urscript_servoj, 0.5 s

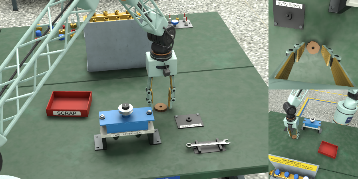R joints 83 54 87 0 39 135, 143 -871 31, 0 1 -100, 61 79 0, 69. Torso joints 156. Base. Camera -879 233 1137, 60 -56 -57, -69 -72 -3
servoj([1.4413, 0.9444, 1.5236, -0.0020, 0.6807, 2.3585])
rq_move(155)
set_torso([0.156])
set_base([0.000, 0.000, 0.0000])

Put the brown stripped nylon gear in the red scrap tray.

servoj([1.4419, 0.9483, 1.5273, -0.0016, 0.6698, 2.3570])
set_base([0.000, 0.000, 0.0002])
